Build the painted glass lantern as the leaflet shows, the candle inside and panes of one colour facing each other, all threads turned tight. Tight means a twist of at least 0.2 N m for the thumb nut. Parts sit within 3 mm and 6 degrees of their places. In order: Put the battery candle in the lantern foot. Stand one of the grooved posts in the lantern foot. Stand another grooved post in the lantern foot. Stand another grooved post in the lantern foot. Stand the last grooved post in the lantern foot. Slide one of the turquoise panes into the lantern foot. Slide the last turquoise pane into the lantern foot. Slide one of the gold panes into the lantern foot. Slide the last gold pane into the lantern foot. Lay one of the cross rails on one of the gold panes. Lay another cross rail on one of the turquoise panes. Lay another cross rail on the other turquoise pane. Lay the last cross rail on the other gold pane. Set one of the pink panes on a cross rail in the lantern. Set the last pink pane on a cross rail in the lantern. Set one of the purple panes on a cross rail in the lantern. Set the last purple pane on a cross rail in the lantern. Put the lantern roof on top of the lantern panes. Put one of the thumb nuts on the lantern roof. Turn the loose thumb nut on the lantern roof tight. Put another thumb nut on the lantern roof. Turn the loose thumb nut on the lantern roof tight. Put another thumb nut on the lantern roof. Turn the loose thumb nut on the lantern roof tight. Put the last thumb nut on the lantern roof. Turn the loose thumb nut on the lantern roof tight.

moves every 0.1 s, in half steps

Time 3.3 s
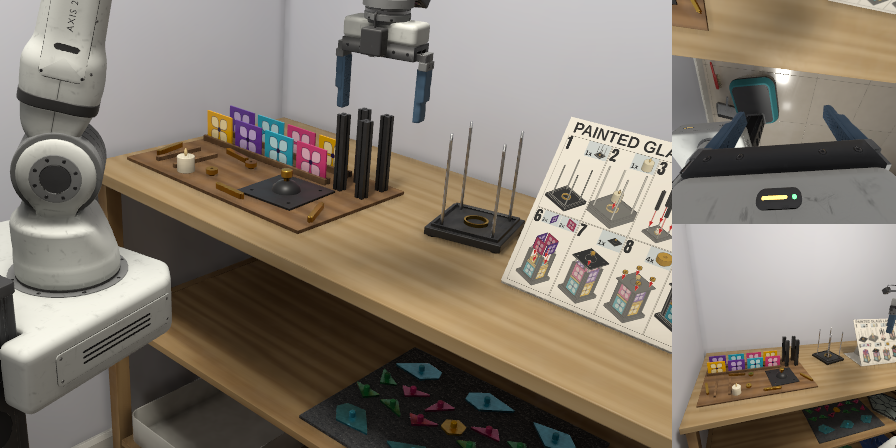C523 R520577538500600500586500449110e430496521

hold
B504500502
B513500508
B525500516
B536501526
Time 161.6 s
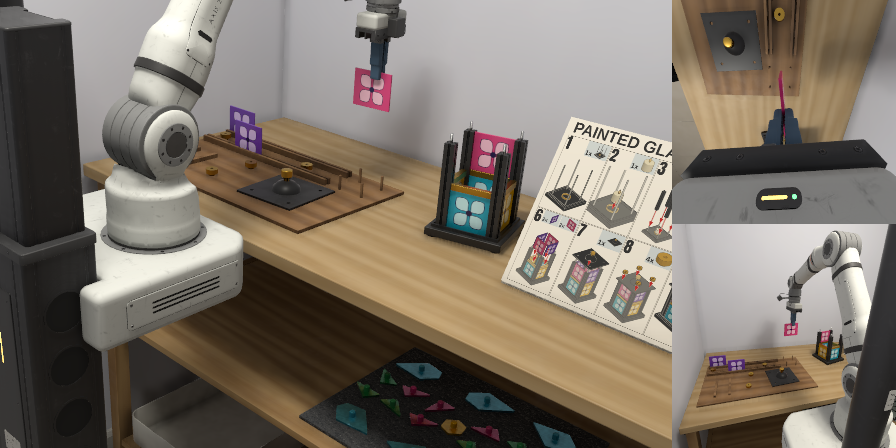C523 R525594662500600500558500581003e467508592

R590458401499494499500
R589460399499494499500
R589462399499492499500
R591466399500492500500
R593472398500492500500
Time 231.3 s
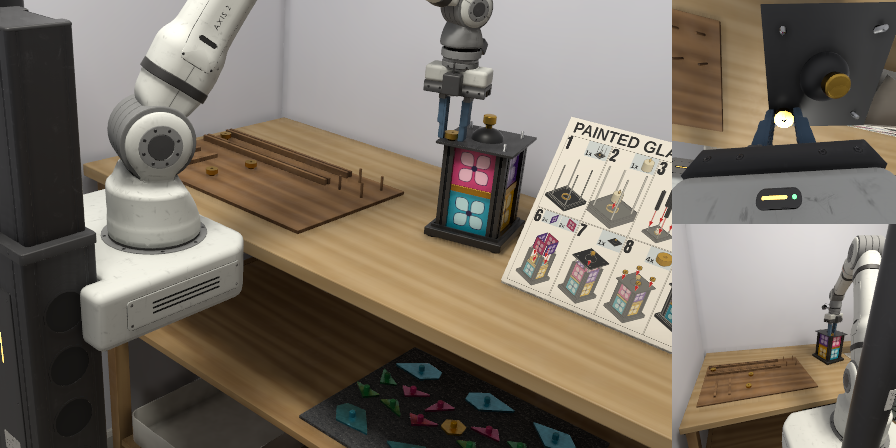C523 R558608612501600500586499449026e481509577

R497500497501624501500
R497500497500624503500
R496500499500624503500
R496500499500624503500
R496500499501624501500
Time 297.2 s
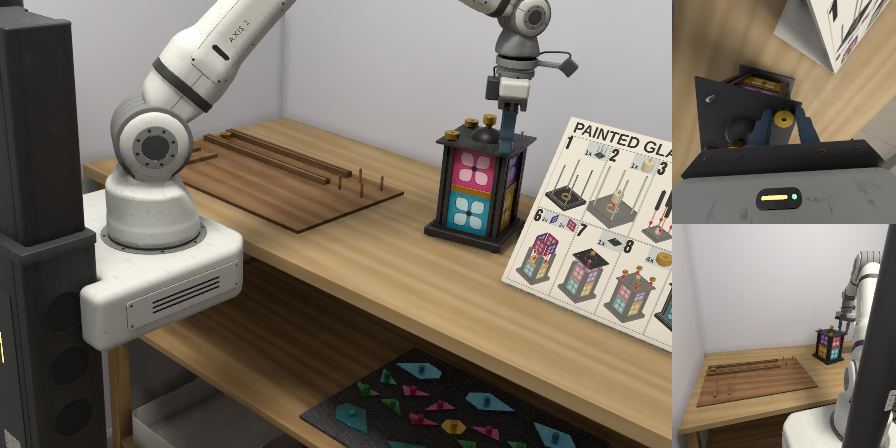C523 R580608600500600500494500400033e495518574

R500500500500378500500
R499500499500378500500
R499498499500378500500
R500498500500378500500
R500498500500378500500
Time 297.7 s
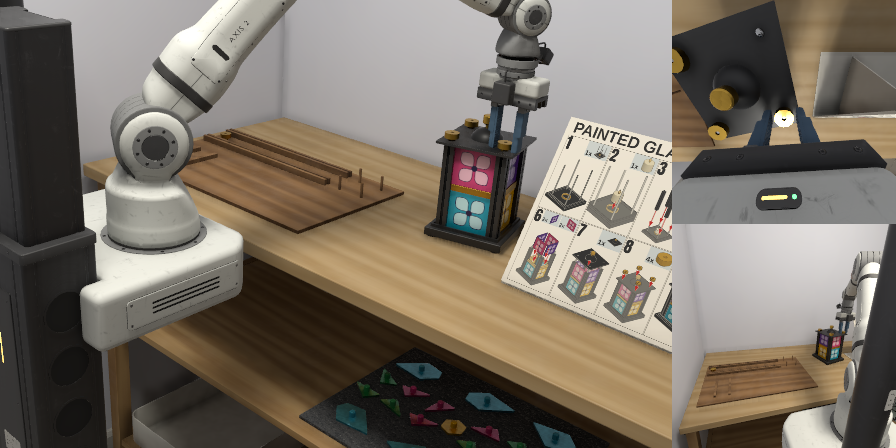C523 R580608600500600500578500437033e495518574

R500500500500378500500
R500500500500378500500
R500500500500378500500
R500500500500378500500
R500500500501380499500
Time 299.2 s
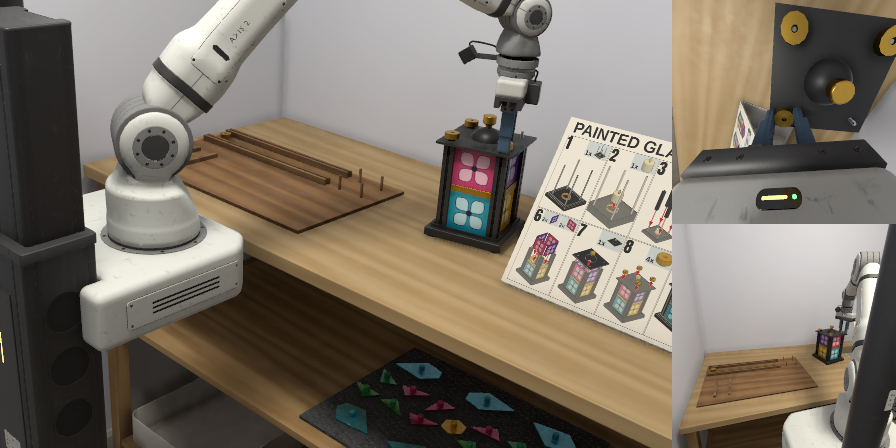C523 R580608600500600500541500591025e496518574

R500500500500620500500
R500500500500622500500
R500500500500622500500
R500500500500622500500
R500500500500622500500
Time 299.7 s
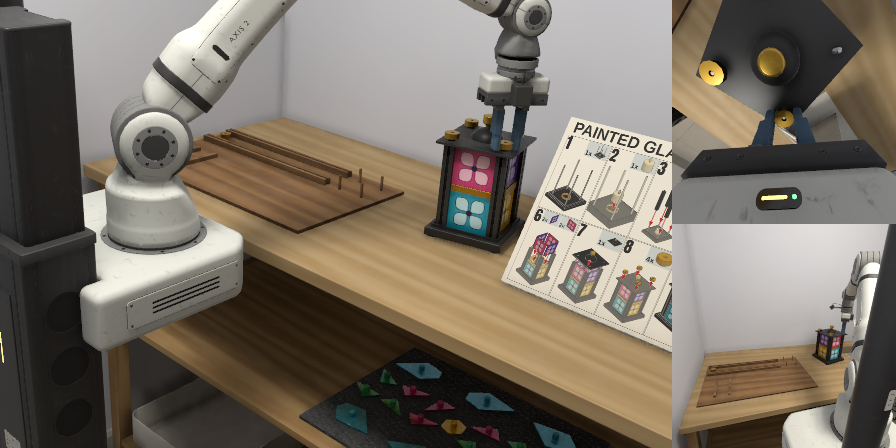C523 R580608600500600500600500510025e495518574

R500500500499622501500
R500500500499622501500
R500500500499622501500
R500500500500622500500
R500500500500622500500
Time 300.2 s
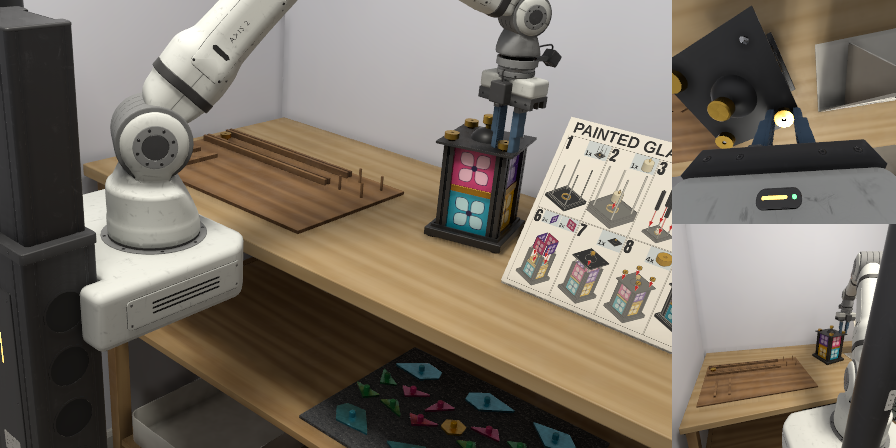C523 R580608600500600500557500418025e495518574

R500500500500622500500
R500500500500622500500
R500500500500622500500
R500500500500622500500
R500500500500622500500
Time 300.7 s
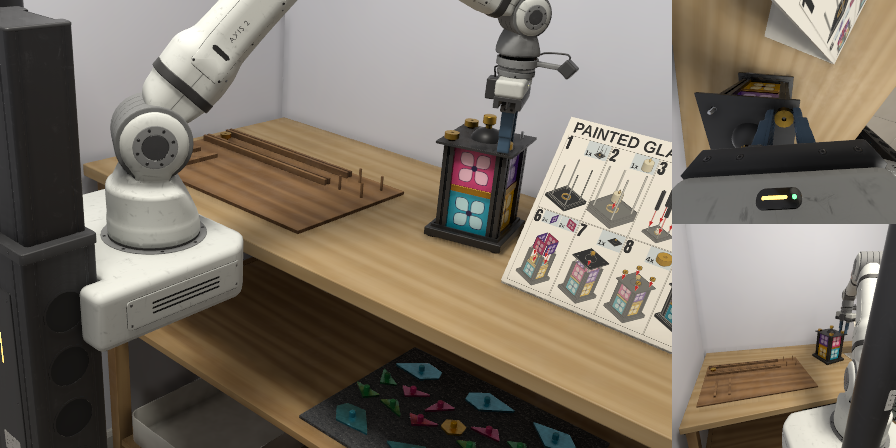C523 R580608600500600500457500410025e495518574

R500500500500622500500
R500500500500622500500
R500500500500622500500
R500500500500620500500
R500500500499620501500
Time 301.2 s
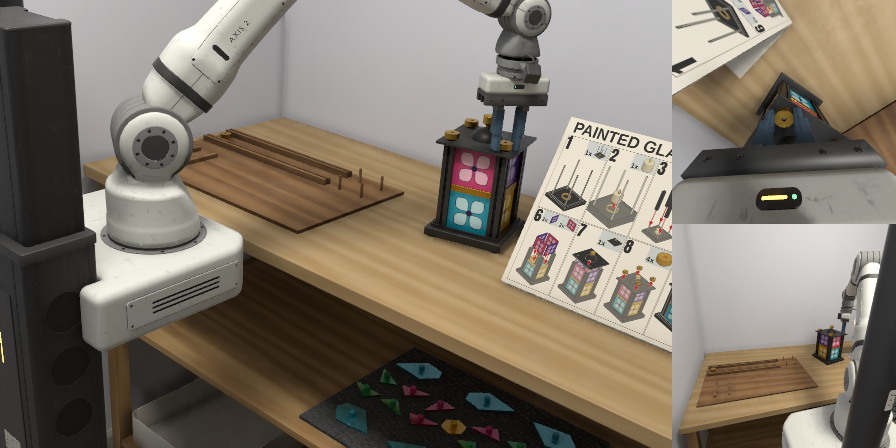C523 R580608600500600500400500493025e495518574

R500500500499622501500
R500500500500622500500
R500500500500622500500
R500500500500614500510
R500500500500576500508
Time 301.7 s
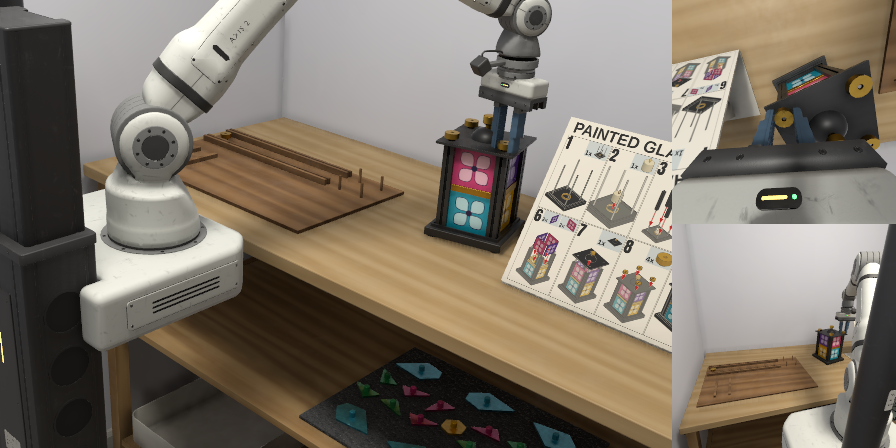C523 R580608600500600500442500581025e495518574

R500500500500532500500
hold
hold
hold
R500500500500452500500
R500500500500406500500
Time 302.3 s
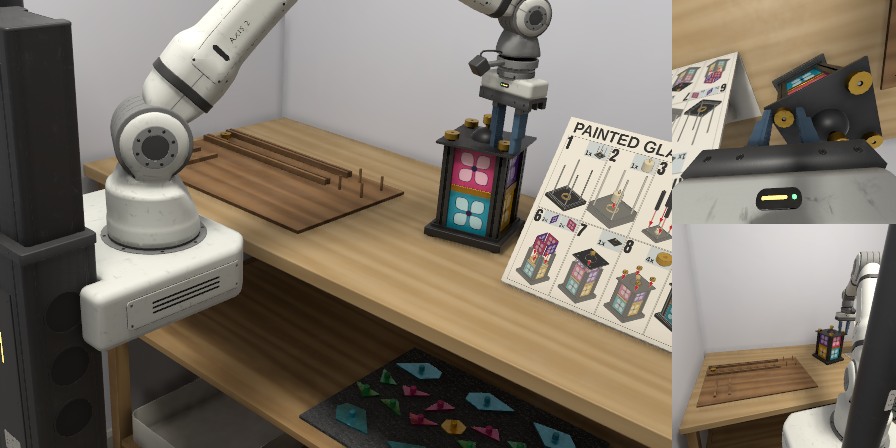C523 R580608600500600500431500572033e496518574

R500500500500380500500
R500500500500378500500
R499500499500378500500
R499500499500378500500
R500498500501378501500
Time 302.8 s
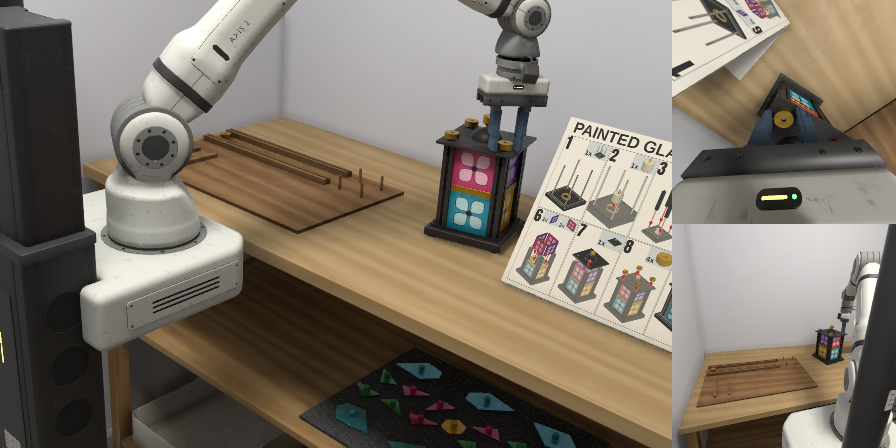C523 R580608600500600499401500486033e495518574

R500498500501378501500
R500500500500380500500
R500500500501380499500
R499500501500378500500
R500500500500378500500
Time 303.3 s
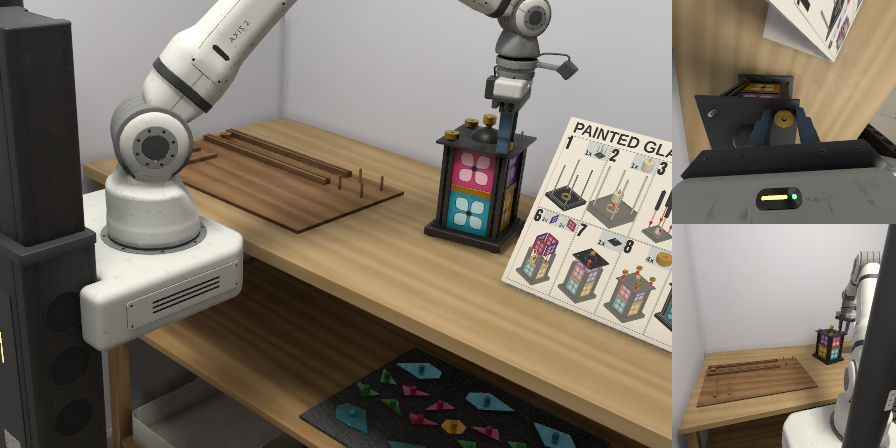C523 R580608600500600500473500404033e495518574

R500500500500378500500
R499498499500378500500
R499498499500378500500
R500500500500378500500
R500500500500378500500
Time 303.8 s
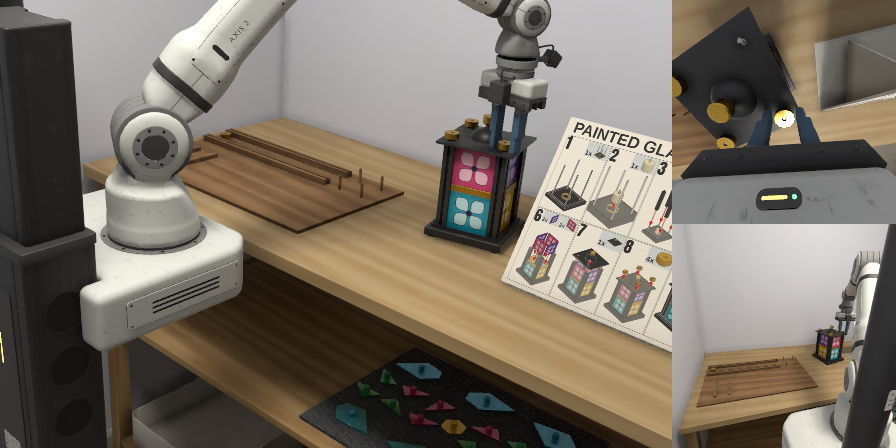C523 R580608600500600500571500430033e495518574

R500500500500378500500
R500500500500378500500
R500500500500378500500
R500500500500378500500
R500498500500380500500
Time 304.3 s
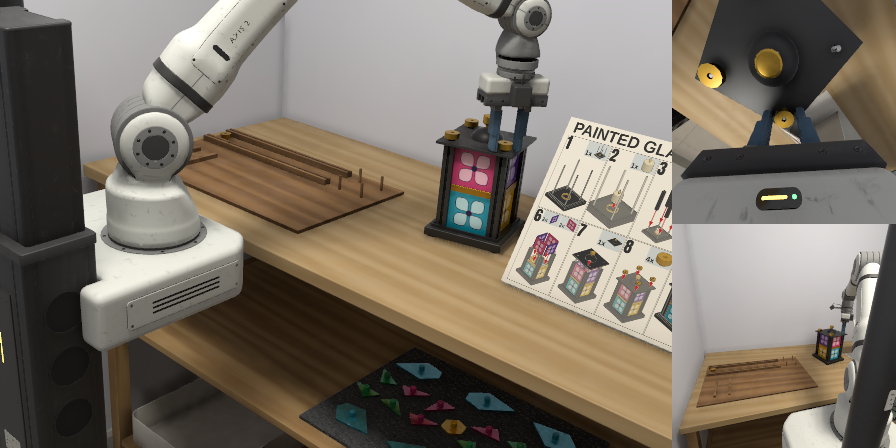C523 R580608600500600500596500528033e495518574

R500498500500380500500
R500500500500378500500
R500500500501378499500
R500500500501386499467
R499498499500426500500
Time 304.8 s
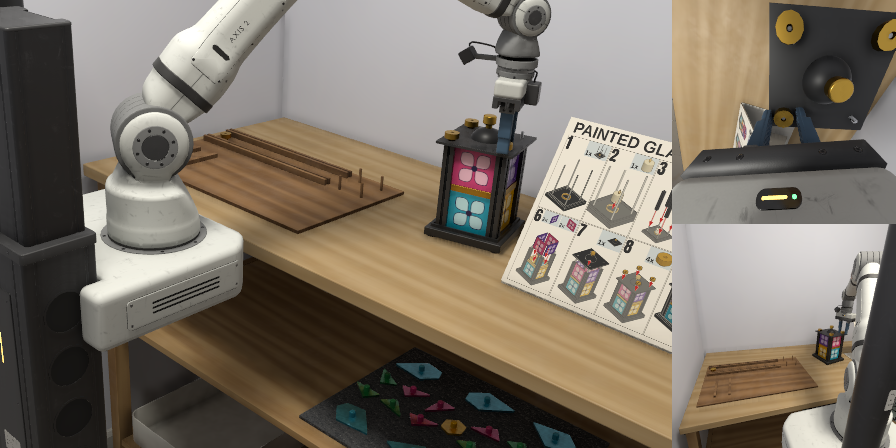C523 R580608600500600500528500596033e495518574

R499500499500468500500
hold
hold
hold
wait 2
R500500500500548500500
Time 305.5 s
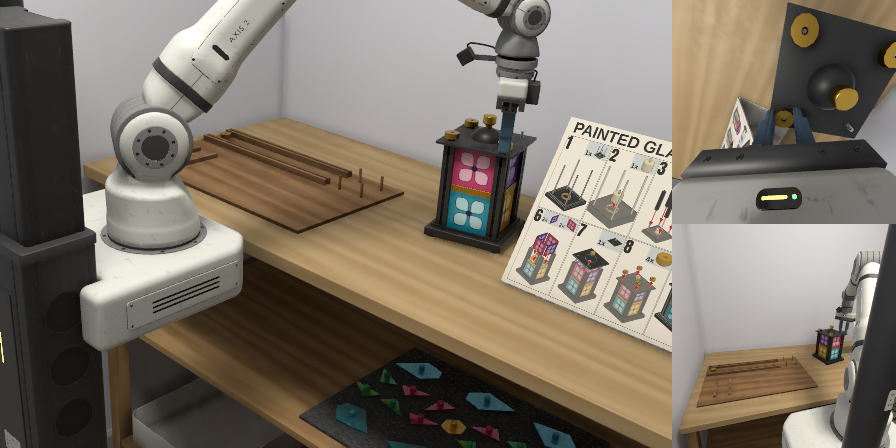C523 R580608600500600500522500598025e495518574

R500500500500596500500
R500500500500622500500
R500500500500622500500
R500500500500622500500
R500500500500622500500
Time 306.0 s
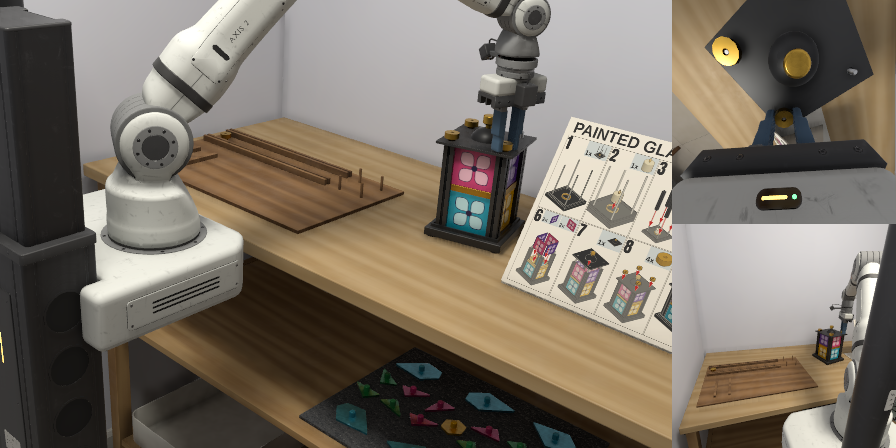C523 R580608600500600500592500539024e495518574

R499500499500624500500
R499500499501624501500
R499500499501624501500
R499500499500624500500
R499500499500622500500
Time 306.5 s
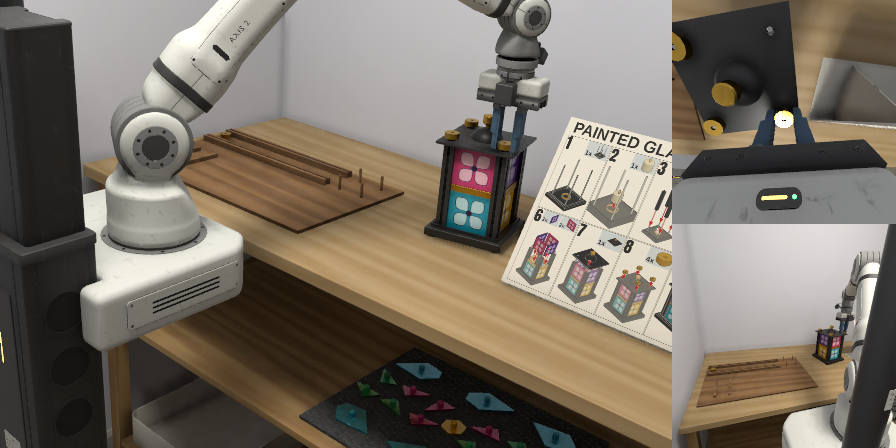C523 R580608600500600500578500438024e495518574

R499500499500622500500
R499500499500624500500
R497500500500624500500
R497500500500624500500
R497500500501622501500
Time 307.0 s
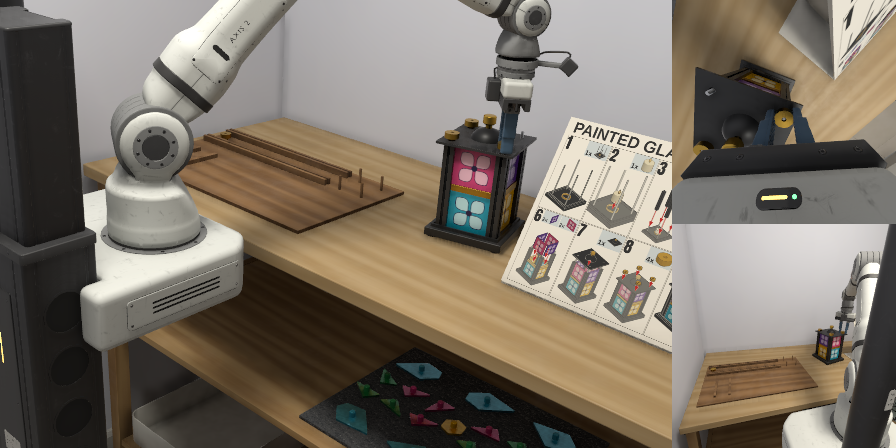C523 R580608600500600500484500401024e495518574

R497500500501622501500
R497500500500624500500
R499500501500624500500
R499500501500624500500
R499500501500624500500
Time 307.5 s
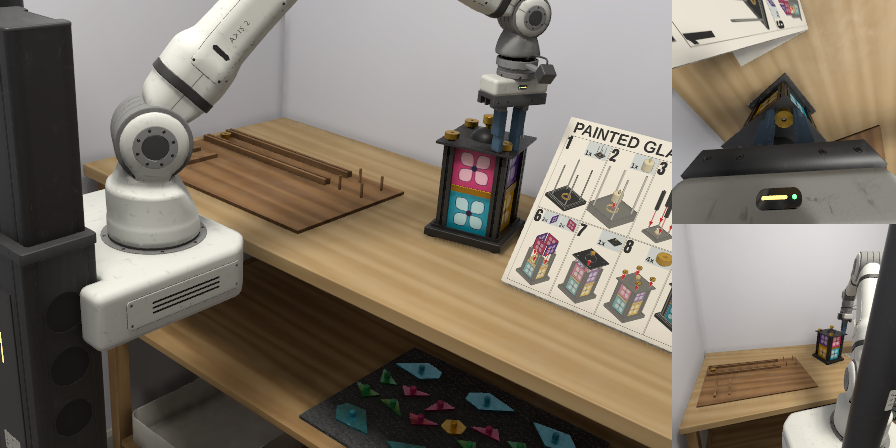C523 R580608600500600499406500466024e495518574

R499500501500624500500
R499500501500626500500
R499500499500618500500
R499500499500578500500
R499500499500534500500
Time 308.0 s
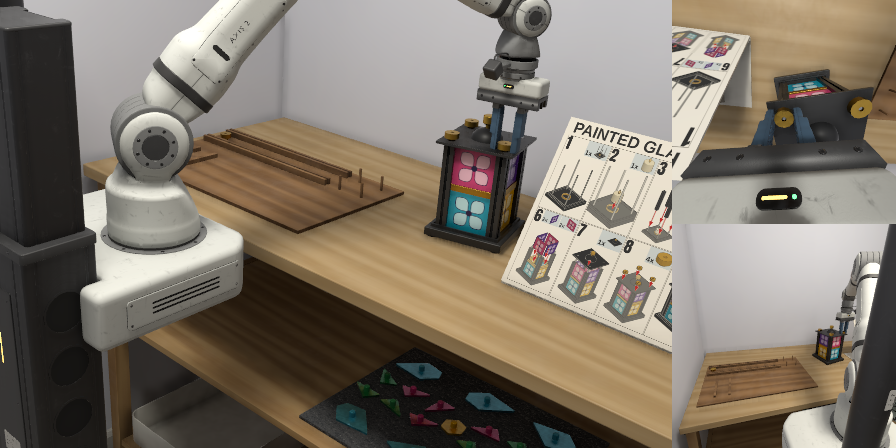C523 R580608600500600499418500557026e495518574

hold
hold
R500500500500500500511
hold
hold
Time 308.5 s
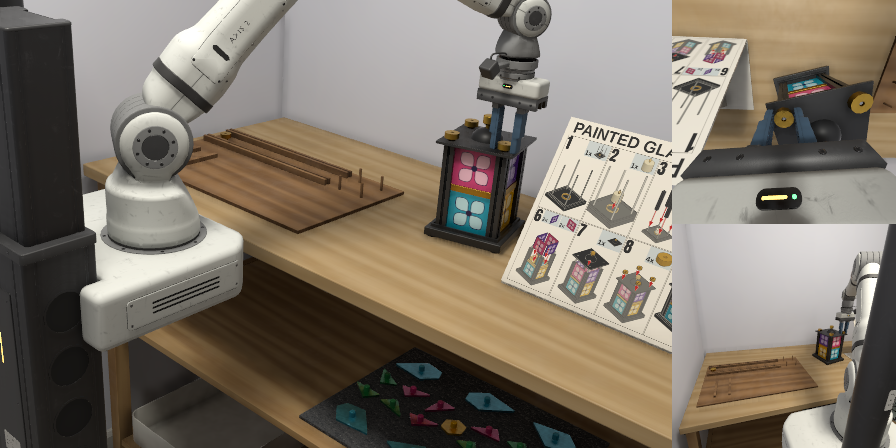C523 R580608600500600499420500560032e495518574

hold
hold
hold
R499468501
R494434503500498500500
R482400516501490499500
